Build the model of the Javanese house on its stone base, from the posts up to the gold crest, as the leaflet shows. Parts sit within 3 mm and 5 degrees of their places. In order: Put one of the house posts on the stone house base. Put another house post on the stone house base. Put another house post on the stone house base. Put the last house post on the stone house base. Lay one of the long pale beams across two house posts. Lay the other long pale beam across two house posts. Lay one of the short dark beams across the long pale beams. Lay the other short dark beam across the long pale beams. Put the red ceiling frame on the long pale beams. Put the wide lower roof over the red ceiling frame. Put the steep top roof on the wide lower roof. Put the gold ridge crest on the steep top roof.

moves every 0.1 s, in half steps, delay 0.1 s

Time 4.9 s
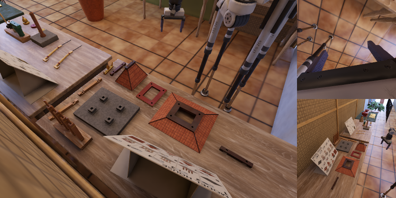C552 R534639497496600496400496498110e592589570

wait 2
R493500500500498503500
R484500498501494508500
R475498496500490513500e500498500
R466496495500486520500e503496500
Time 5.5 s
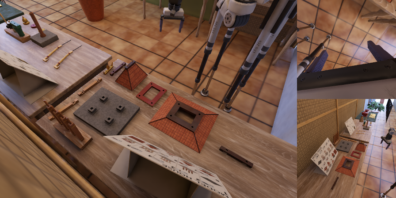C552 R532639497492600496400491495110e592589570

R456494495502482527500e501496498
R448490493504478531500e498498499
R440484490506472535500e498498499
R434476485509468542500e498500499
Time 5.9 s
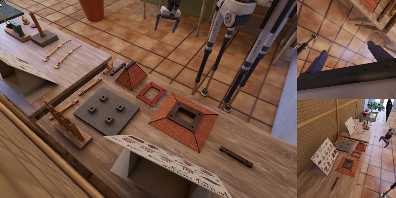C552 R521637496472596496406472480110e592589570

R429466481511464546500e498500499
R425454476515458549500e498496499
R424444471521454556500e500492497
R429432464525450559500e498494496
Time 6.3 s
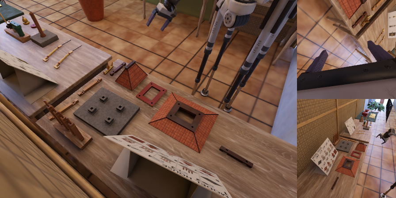C552 R506628492442581493431447451110e591588570

R438420456530448563500e498498499
R448410446535444567500e498498499
R461404435540442570500e500496497
R478400426547442573500e498496499
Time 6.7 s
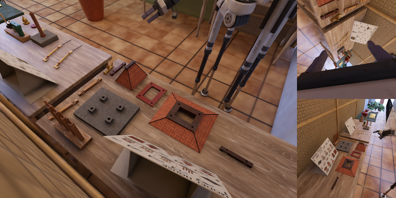C552 R493611481416550481485444419110e590587569

R497398418552442577500e497498498
R516398409555442579500e497496498
R536402402557442583500e495498496
R554408395559442587500e491500496
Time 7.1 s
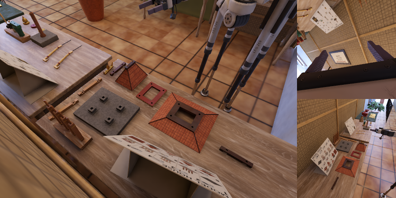C552 R493589463412513455544490411110e590585568

R570420395560440590500e488502496
R580438397560440590500e485498494
R586462409561442589500
R587490425563446585500
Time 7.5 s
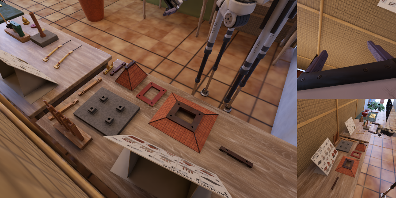C552 R509574440439492421559562448110e588583566

R582516441563450583500
R571540459564452581500e483498490
R555558477565456577500e481498488
R536570495566460572500e483496490
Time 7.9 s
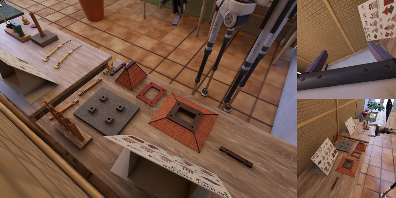C552 R525579429473510404515599506110e584582564

R522576511565464567500e486494489
R504576525561468561500e487492488
R489572537561472556500e488492489
R478564546560476550500e488492489
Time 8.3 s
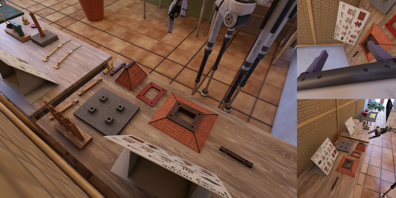C552 R528595432484546412462579548110e581581562

R471554551556480545500e488492489
R466542555551484539500e490492490
R463534555548486533500e492492491
R463526552544488528500e493492492
